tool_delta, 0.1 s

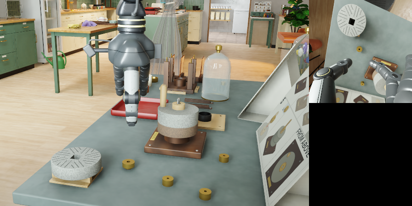R -47 247 738, 0 100 0, -6 0 100, 47, tips 0 -36 176, 30 123 158, 0 34 178, -30 123 158. Camera 1190, 1 30 96, 100 -2 0

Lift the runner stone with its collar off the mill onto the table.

R488513468500501512501t500500500i500501499m500501500r500502499
